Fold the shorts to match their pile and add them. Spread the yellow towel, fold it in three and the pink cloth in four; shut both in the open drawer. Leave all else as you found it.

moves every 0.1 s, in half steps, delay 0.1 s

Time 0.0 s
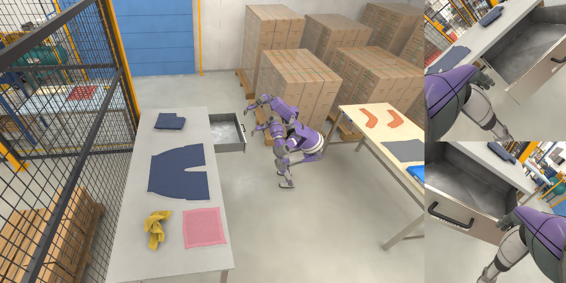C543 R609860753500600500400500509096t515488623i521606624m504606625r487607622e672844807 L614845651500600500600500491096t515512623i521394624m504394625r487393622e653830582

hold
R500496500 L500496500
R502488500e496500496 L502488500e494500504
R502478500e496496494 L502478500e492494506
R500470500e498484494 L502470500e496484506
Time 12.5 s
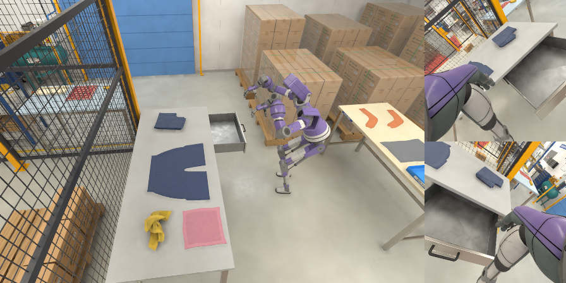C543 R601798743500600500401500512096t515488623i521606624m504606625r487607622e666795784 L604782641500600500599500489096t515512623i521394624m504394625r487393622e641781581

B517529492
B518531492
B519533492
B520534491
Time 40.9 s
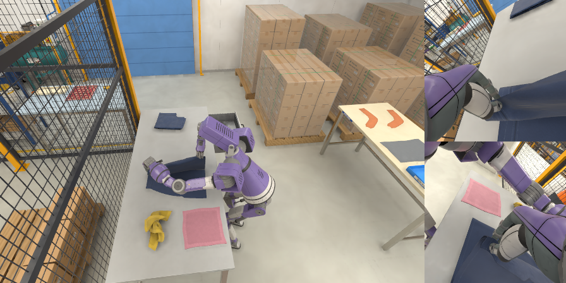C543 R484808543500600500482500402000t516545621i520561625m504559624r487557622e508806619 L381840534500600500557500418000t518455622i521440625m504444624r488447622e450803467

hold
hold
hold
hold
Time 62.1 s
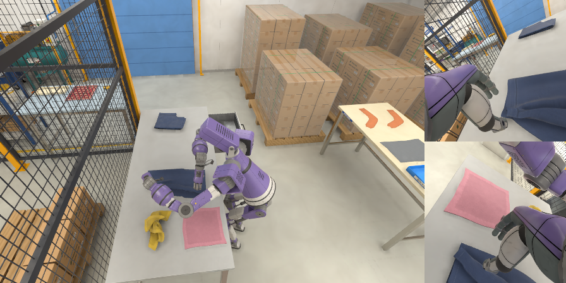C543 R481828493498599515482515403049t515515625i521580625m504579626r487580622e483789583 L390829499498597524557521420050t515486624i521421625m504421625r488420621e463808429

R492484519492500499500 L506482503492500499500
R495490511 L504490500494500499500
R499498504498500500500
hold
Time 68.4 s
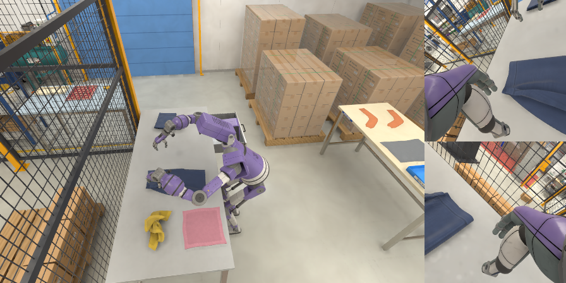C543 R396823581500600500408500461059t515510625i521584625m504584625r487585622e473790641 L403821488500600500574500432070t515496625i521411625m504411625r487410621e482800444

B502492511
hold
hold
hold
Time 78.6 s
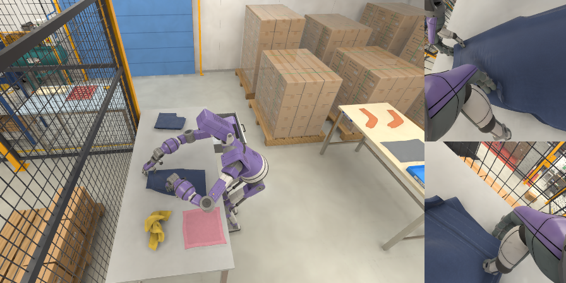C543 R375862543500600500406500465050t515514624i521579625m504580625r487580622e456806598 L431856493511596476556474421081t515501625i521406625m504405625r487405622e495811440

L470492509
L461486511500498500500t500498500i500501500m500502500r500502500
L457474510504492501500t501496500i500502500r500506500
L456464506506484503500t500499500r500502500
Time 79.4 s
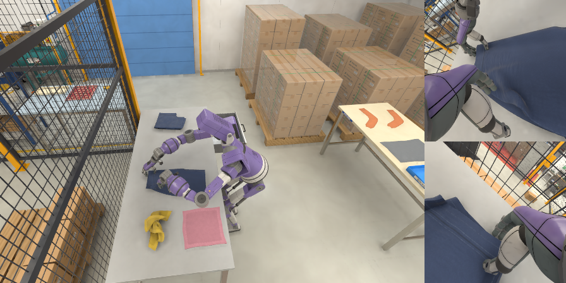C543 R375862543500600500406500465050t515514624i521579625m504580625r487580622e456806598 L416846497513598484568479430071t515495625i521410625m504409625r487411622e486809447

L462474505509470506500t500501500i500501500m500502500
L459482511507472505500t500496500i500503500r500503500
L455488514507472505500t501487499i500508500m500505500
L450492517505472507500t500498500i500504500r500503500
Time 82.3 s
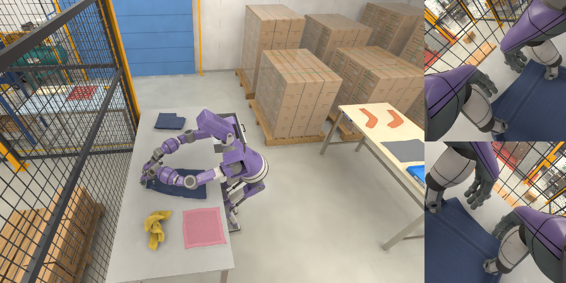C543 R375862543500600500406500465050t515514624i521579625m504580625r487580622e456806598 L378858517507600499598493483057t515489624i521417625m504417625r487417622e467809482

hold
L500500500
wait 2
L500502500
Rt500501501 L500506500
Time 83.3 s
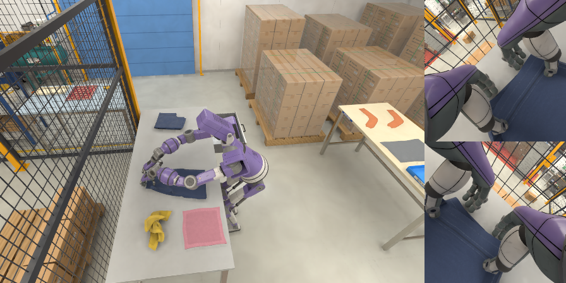C543 R375862543500600500406500465050t515514625i521579625m504580625r487580622e456806598 L378861517507600500598493483057t515489624i521417625m504417625r487417622e467811483

L498510500
L498510500
R500500500 L500500500
Rt500500499
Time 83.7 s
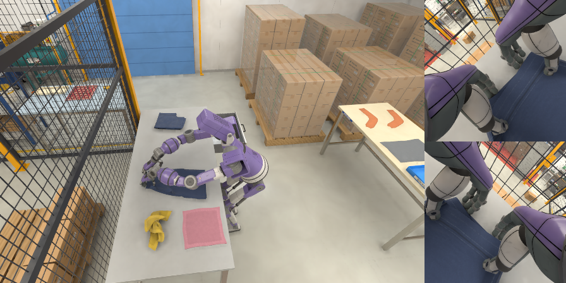C543 R375861543500600500406500465050t515515625i521579625m504580625r487580622e456806598 L378862517507600500598493483056t515489624i521418625m504418625r487417622e467811483

hold
Lt501500500
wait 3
R498504500500500498500 L500502498
R498504500503500494500 L500506498i501500500
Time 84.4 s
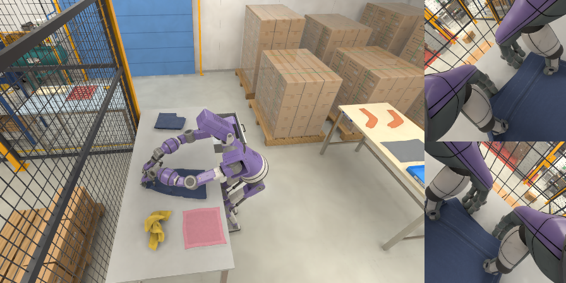C543 R375861543500600500406500465050t515514624i521579625m504580625r487580622e456806598 L378862517507600499598493483057t515489624i521417625m504417625r487417622e467811483

R498504500503500494500 L500508500
R498504498503502494500t500500501 L500508500t500501500
R500504500
R500504500t500502500i500498500m500497500r500497500 Lt500497500i500502500m500502500r500503500
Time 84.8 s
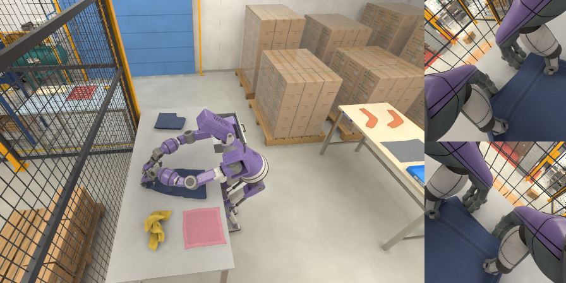C543 R375862543504600502406505466050t515514624i521579625m504580625r487580622e456805594 L378862517506600500598494483057t515489624i521418625m504418625r487417622e467812483

Rt500506500i500497500m500498500r500494500 L502510498t500491500i500504500r500506500
R500506500t500502500i500498500r500498500 Lt501482498i499509499m500505499
Rt500506500i500497500m500499500r500496500 L502508498t501476496i499514499m500507499r500505500
R498506502t501512498i500494499m500496499r500496500 Lt501484497m500506499r500505500
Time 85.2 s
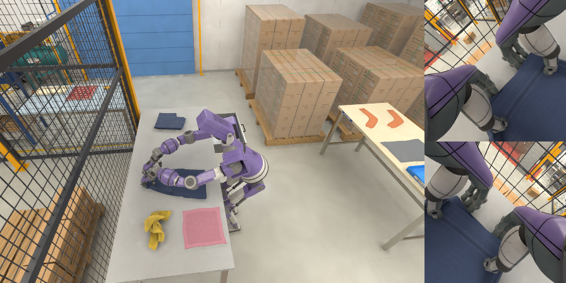C543 R375862543505600502406505466046t515516625i521577625m504578625r487576622e456805594 L378862517506600500598494483048t515483624i521420625m504420625r487422622e468812483

Rt501513498i500493499 Lt500493499m500505500r500507500
R498508500t501509499i500496500m500497500r500497500 L500508500t500501501m500504501r500507500
Rt500504499m500498500r500497500 Lt500503501i501501500r500506500
R498506500t500501500r500497500 Lt500504501m500502500r500504500
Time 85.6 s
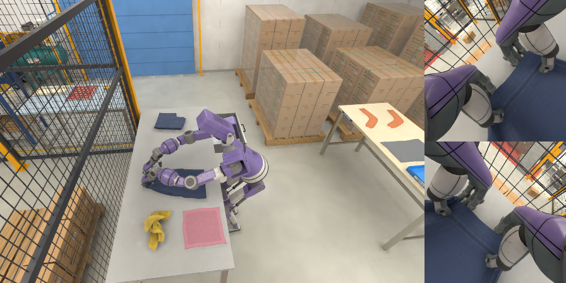C543 R375862544505600502406506466034t515524624i521571625m504574624r487572622e456805594 L378862517507600500598493483026t516469622i520431624m504427624r487429622e468812483

Rm500499500r500497500 Lm500502500r500503500
Rt500501500 L500510498t500504501
Rt500500501i500501500r500501500 Lt499506502i500498501m500499501r500499500
Rt500498501i500502501m500501501r500504500 Lt499510502i500494501m500496501r500493500
Rt500497501i500503501r500506500 Lt499512502i500492501m500494501r500490500
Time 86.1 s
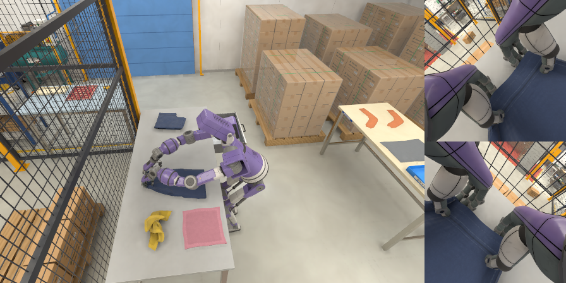C543 R375862543505600502406505466034t515523624i521571625m504573625r487569622e456805594 L378862517507600500598493483026t516472623i521431625m504429625r487433622e467812483

Rt500496500i500502500m500501500 L502510498t500511501i500492500m500494500r500491500
Lt500510500i500493500m500494500
R500506502t500496501i500502500r500501500 Lt500509500
Rt500496501 L500508498m500496500
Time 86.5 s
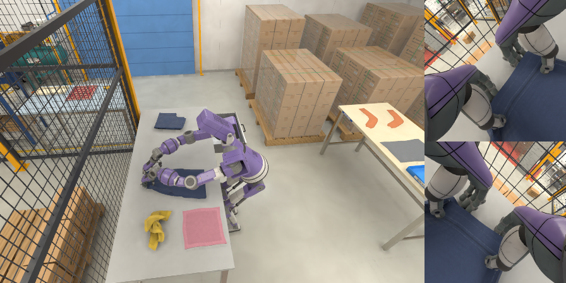C543 R375862543505600502406505466038t515521624i521573625m504574625r487574622e456805594 L378862517507600500598493483042t515480624i521424625m504424625r487423622e467812483

R500508502t500500501i500498500m500498500r500498500 Lt500501501i500500501m500501501r500503500
Rt500507499i500496499r500494500 Lt500493500i500502500m500501500r500505500
Rt501515497i500492498m500496499 L502510498t501481497i500508499m500505499
Rt501519496i499490498m500495499r500495500 L502510498t502471493i499515497m500508498r500503500
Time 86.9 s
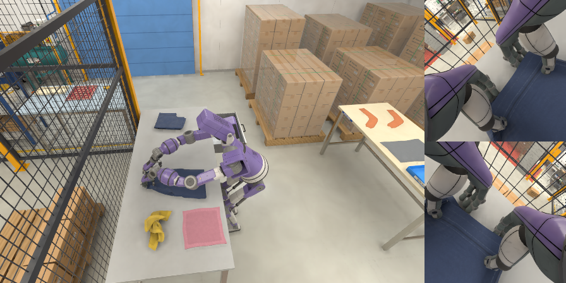C543 R375862543505600502406505466037t515521625i521572625m504573625r487572622e456805594 L378862517506600500598494483045t515483624i521424625m504423625r487425622e467812483

R498506502t501518496i499491499m500495499 Lt503471491i499516497m500509498r500503500
Rt501518495i500490498m500494499r500497500 Li499513497m500508499r500505500
Rt501511497i500493499r500496500 L500506498t501494499i500508499m500506500r500506500
R500506502t500503499i500496499m500497500r500496500 L500506498t499504503i500502500m500503501r500506500
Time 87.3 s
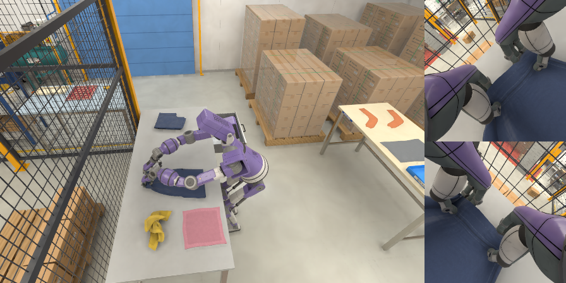C543 R375862544505600502406505466014t516536622i521564624m504567624r487567622e456805594 L378863517507600500598493483006t517455618i520437623m504432623r487429622e468812483

R500506502t500497502i500499501m500499501r500496500 L501508496t499507504i500501501r500505500
Rt499496502i500500501m500500501 Lt499507504r500505500
R500508502t499495502r500497500 Lt499508503i500500501
Rr500497500 Lt499507503i500499501r500503500
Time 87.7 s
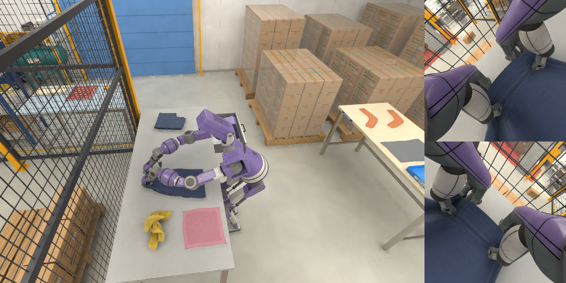C543 R375862544505600502406505466011t516537622i521563625m504565625r487563622e456805594 L378862517506600500598494483009t516459621i521437624m504434624r487436622e468812483

Rt499496501 Lt499507502m500501500
Rt499495501i500501500r500501500 Lt499508502i500498500m500500501r500499500
Rt499493502i500502501m500501501r500504500 Lt499511503i500496501m500498501r500495500
Rt499492502i500503501m500502501r500507500 Lt499513503i500495501m500497501r500493500
R500508502t499491502i500503500 Lt499513502m500497500r500494500
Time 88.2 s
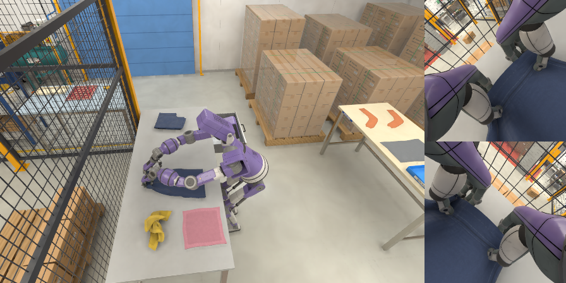C543 R375862544505600502406505466014t516535622i521564625m504565625r487562622e456805594 L378862517506600500598494483013t516463622i521436625m504434625r487437622e468812483

Rt499491502i500503500 L502510498t499513502i501496500
R500508502t499491502i500503500m500501500 Lt499512502i501496500
Rt499491502 Lt499511502
Rt499497501i500498500m500498500r500497500 L501508496t499505501i500501500m500502500r500503500
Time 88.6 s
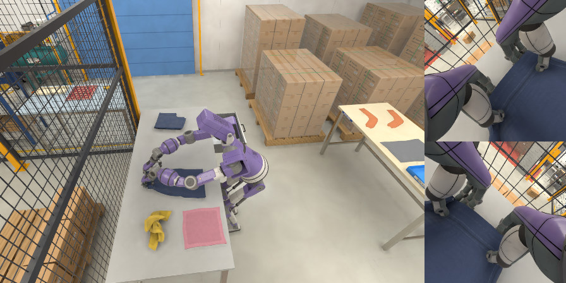C543 R375862544505600502406505466022t516530624i521567625m504567625r487567622e456805594 L378862517507600500598493483025t516471623i521432625m504431625r487431622e468812483

Rt499505499m500498499r500494500 Lt499497500i500503500m500501500r500505500
R501508504t500513496i500493498m500496498 Lt500485497i499509498m500504499
Rt501519494i500490497m500495498 Lt501475492i499514496m500506498
Rt501518494i500491497m500495499 Lt502474490i499515495m500508497r500502500
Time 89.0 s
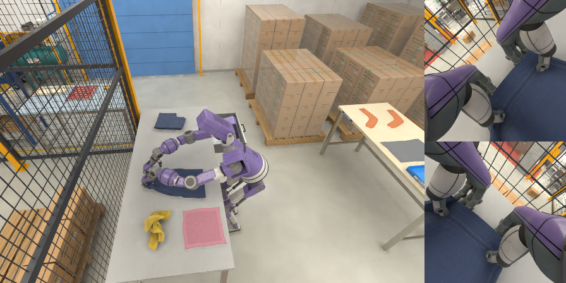C543 R375862544505600502406505466017t516533623i521564625m504565624r487563622e456805594 L379862516507600500598493483021t516469623i521434625m504433625r487435622e467812483

Rt502521491i499488496m500494498r500499500 L500508498t502480491i500513496m500508498r500503500
Ri499489496m500494498r500498500 Lt502487494i500510497r500504500
Rt501515494i499490497 L500508498t501489495
R498508502t501512495i500491497m500496499r500498500 Lt501492498i499508498m500504499r500503500
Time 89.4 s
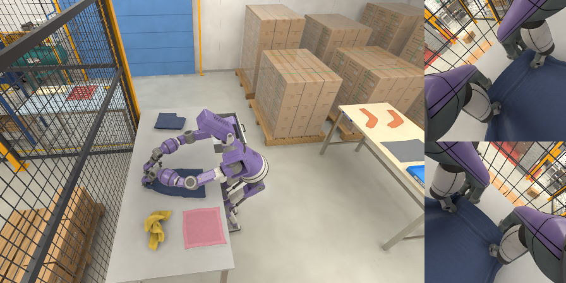C543 R375862544505600502406505466001t516544620i521560623m504560623r487561622e456805595 L379862516507600500598493483001t516455619i521441623m504439624r487438622e468812483

Rt501509497i500492498r500498500 Lt500497500i499506499m500503500
Rt501510496i500491497m500496499r500497500 Lt500496499r500503500
Rt501512495i499490497m500495499 L500510498t500493498i500508498m500504499
R499508504t502516493i499487496m501494499 Lt501490496i500510497m500506498
Rt502519491i499486495m501493498 Lt502482492i499515495m500508497r500502499
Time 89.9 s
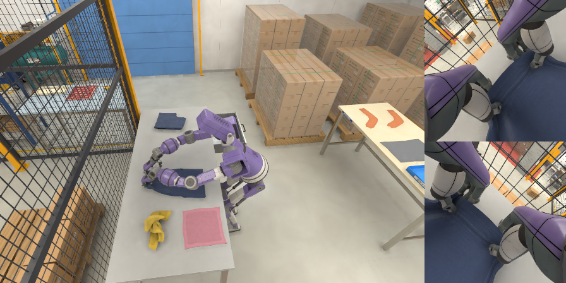C543 R375862544505600502406505466001t516543621i521560624m504559624r487558622e456805595 L378862516506600500598494483001t516456621i521441624m504439625r487442622e468812483

R499508504t502521490i500485494r500499499 L503510496t502481491i499516494
Ri500484494m500492497r500498499 Lt502480490m501507497
Rt502521490 L501510494t502480490i500517493m501508497r500502500
R499508504r500498500 Lt502479490
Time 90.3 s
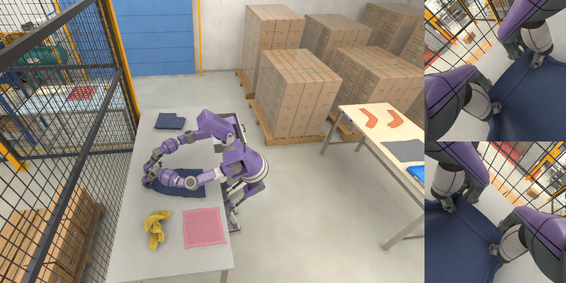C543 R375862544504600502406505466000t517544621i521559624m504559624r487557621e456805595 L378862516506600500598494483000t517455621i521441625m504441624r487444621e468812482

Rt502522490i498484494
Rt502522489m500492496r500498500 Li498518493
Ri499482493m500493497 Lm500508497r500501500
Rr500498500
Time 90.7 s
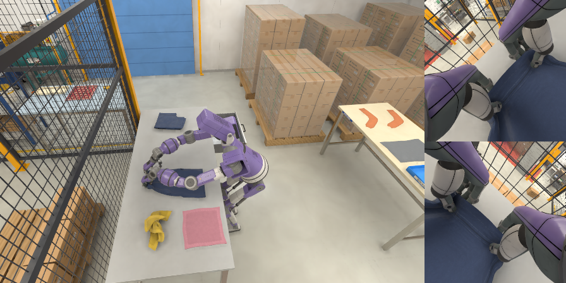C543 R375862544505600502406505466000t516545621i520560625m504556624r487555622e456805595 L378862516506600500598494483000t518455621i523441625m504442624r487445622e468812482

Rt503522489m501493497 Lt501479489m500509496r500502500
Rm501493497r500498500 Lt501478489
hold
Rm501492497 Li497519492
hold
L500508498
R502496502i496482493 L502500498
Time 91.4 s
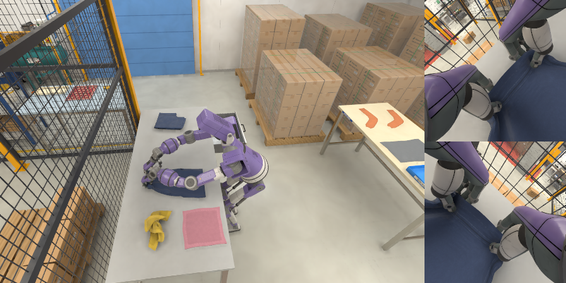C543 R375862544505600502406505466000t516546621i523559625m504556624r487554622e456805595 L378862516506600500598494483000t517455621i522441625m503442625r487447622e468812482

R504484503 L506486499
R506466503 L509468498
R511448504t503522488i500481492r500499500 L513450498
R522436504500500502500m500492496 L522438502500500502500
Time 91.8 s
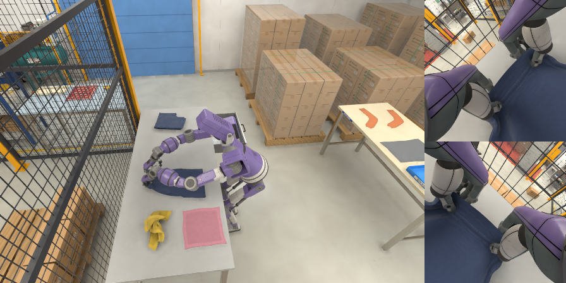C543 R376858544505600502406505466000t515546621i520558625m504555624r487553622e455804598 L380859516507600500598493483000t517454621i522440626m503444624r487447622e468811480

R528432505497500504500r500499500 L528432501499500504500
R536430505497500506500 L536430503501500506500
R542434504497498508500e504474556 L540434503502500509500
R546436504496498509500e506476554 L544436504502500511500
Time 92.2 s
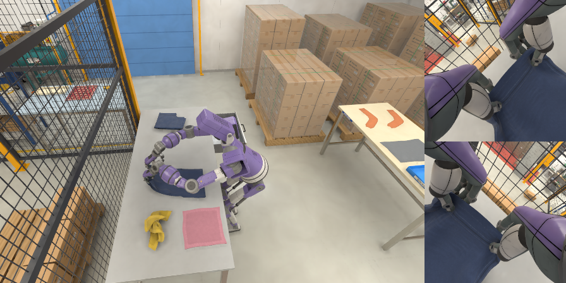C543 R381844545502600501406502466000t517546621i524557625m504555624r487553622e456799607 L385844516504600499598496483000t517454621i522440626m503444624r487447622e470809472

R546434506496500509500 L544436504502500513500
R546436506496500509500 L544436504502500513500e516488460
R544436504496500509500 L542438504502500513500e512484466
R542432506496500511500t502522489 L540432503502500513500
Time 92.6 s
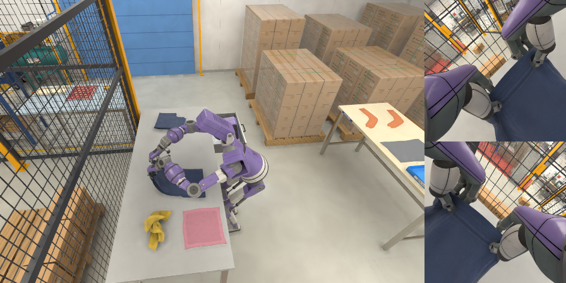C543 R391830546494600498406494465000t517546621i524557625m504555624r487552622e457795618 L394830517494600501598506483000t517454621i522440626m503444624r487447622e473808463

R538432505496500509500 L538432503502500511500
R536432505496500509500 L536432503502500511500
R536432503496500509500t502522488r500499500 L534432502502500511500
R538430505496500511500m501492496e507470520 L536430503502500511500
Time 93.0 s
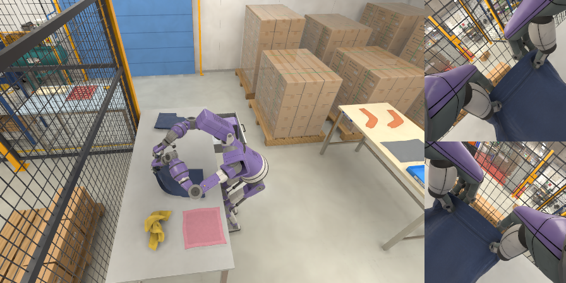C543 R399816547486599495407485466000t517547621i524558625m504555624r487552622e459791625 L403816518484599502597516483000t517454621i522440626m503444624r487447622e475804458

R536432505496500511500e508468522 L534432502502500513500
R534432504496500511500 L534432502502500513500
R534432504496500511500 L532432502502502513500
R530438504496500511500 L528438501502500511500
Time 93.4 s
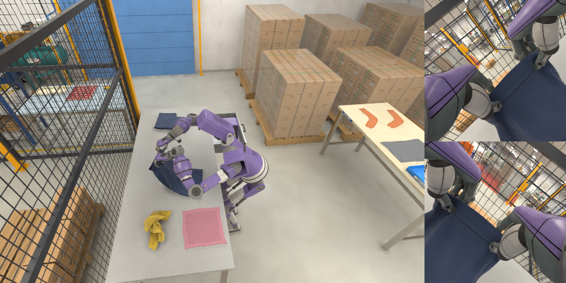C543 R407800548476597492409475467000t517547621i524558625m504555624r487552622e461784629 L410800518475597503595525484000t517454621i522440626m503444624r487447622e476799456

R526446503496500509500 L524446500502500509500
R520460504497500508500 L518460501503500507500
R514470503 L512472500501500506500
R506486501500500502500 L506486501
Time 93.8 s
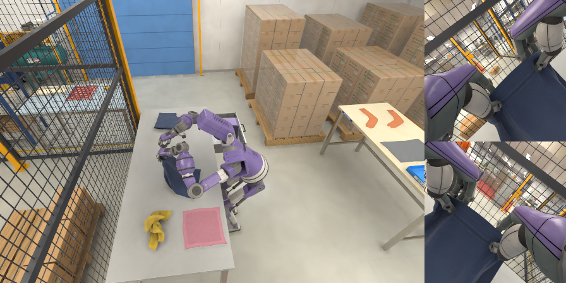C543 R412788548469594489411467467000t517547621i524558625m504555624r487552622e462780630 L415789519468595505593532484000t517454621i522440626m503444624r487447622e476795455

hold
hold
hold
hold
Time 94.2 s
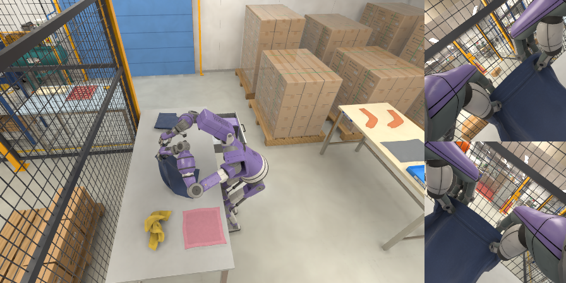C543 R413787548468594489412466468000t517547621i524558625m504555624r487552622e462779630 L416787519467594505593534484000t517454621i522440626m503444624r487447622e475794455

hold
hold
hold
hold
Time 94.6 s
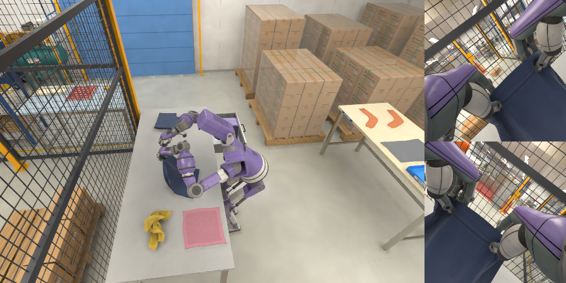C543 R413787548468594489412466468000t517547621i524558625m504555624r487552622e462779630 L416787519467594505593534484000t517454621i522440626m503444624r487447622e475794455

hold
hold
hold
hold
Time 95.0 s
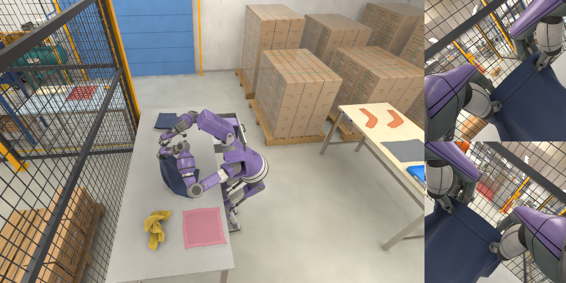C543 R413787548468594489412466467000t517547621i524558625m504555624r487552622e462780630 L416787519467594505593534484000t517454621i522440626m503444624r487447622e475794455

hold
hold
hold
hold
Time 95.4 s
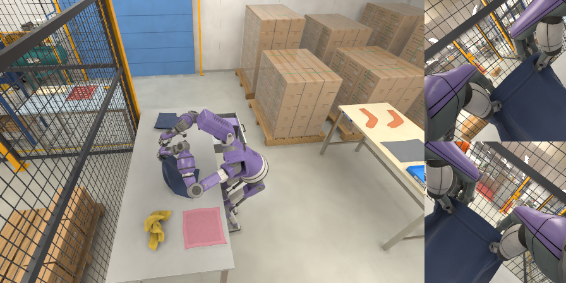C543 R413787548468594489412466468000t517547621i524558625m504555624r487552622e462780630 L416787519467594505593534484000t517454621i522440626m503444624r487447622e475794455

hold
hold
hold
hold
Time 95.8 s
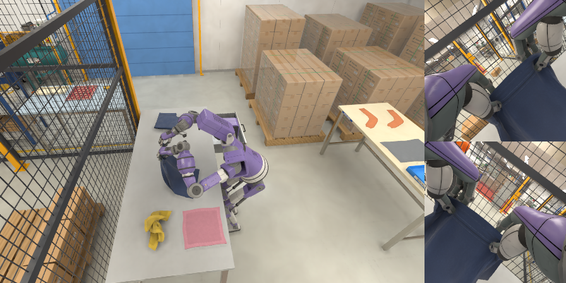C543 R413787548468594489412466468000t517547621i524558625m504555624r487552622e462780630 L416787519467594505593534484000t517454621i522440626m503444624r487447622e475794455

hold
hold
hold
hold
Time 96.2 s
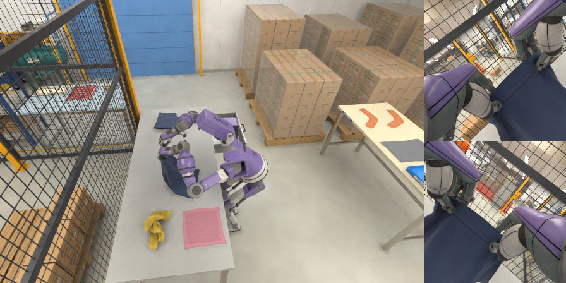C543 R413787548468594489412466468000t517547621i524558625m504555624r487552622e462780630 L416787519467594505593534484000t517454621i522440626m503444624r487447622e475794455

hold
hold
hold
hold
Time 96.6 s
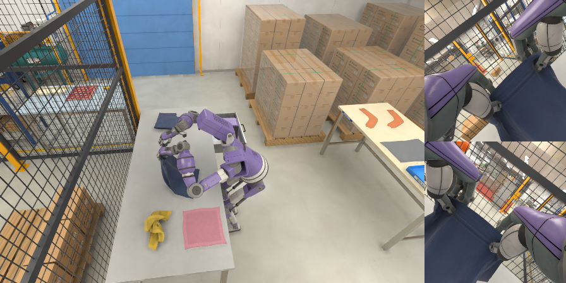C543 R413787548468594489412466468000t517547621i524558625m504555624r487552622e462780630 L416787519467594505593534484000t517454621i522440626m503444624r487447622e475794455

hold
hold
hold
hold
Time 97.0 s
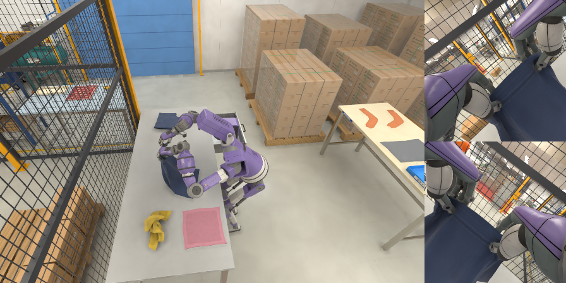C543 R413787548468594489412466468000t517547621i524558625m504555624r487552622e462780630 L416787519467594505593534484000t517454621i522440626m503444624r487447622e475794455

hold
Le503494494
R500500500 L500500500
Re505492505 L500502500e505494495
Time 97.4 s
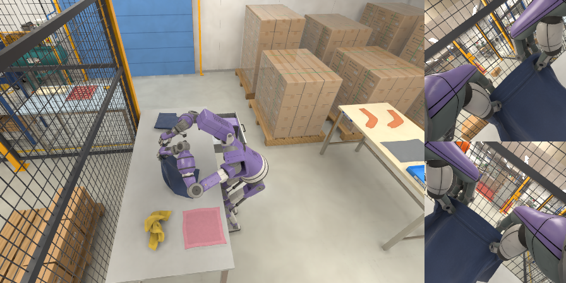C543 R413787548468594489412466468000t517547621i524558625m504555624r487552622e462779630 L416787519467594505593534484000t517454621i522440626m503444624r487447622e476794455

R500502500e507488507 Le509494496
Re507486507 Le511490494
Re507486507 Le511488494
Re509484508 Le514486492
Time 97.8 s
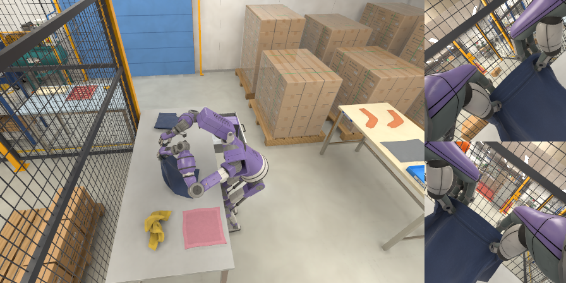C543 R413787548468594489412466468000t517547621i524558625m504555624r487552622e463777631 L416787519467594505593534484000t517454621i522440626m503444624r487447622e477792454

Re511482508 L500502500e518484493
R500502500e511480508 Le520482493
Re513478506 Le520480493
Re513478506 Le521478494
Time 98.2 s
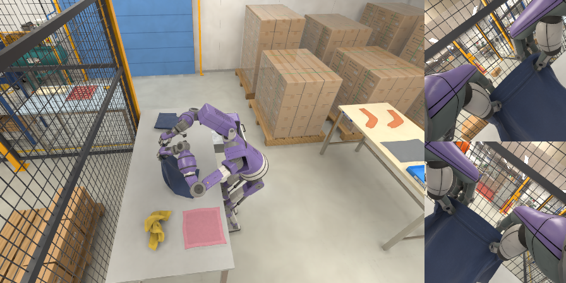C543 R413787548468594489412466468000t517547621i524558625m504555624r487552622e464773633 L416787519466594505593534484000t517454621i522440626m503444624r487447622e481788452

Re515474507 Le523474494
Re515474505 Le521476496
R500500502e513476505 Le521478496
R500498502e513478505 L500500498e519478497
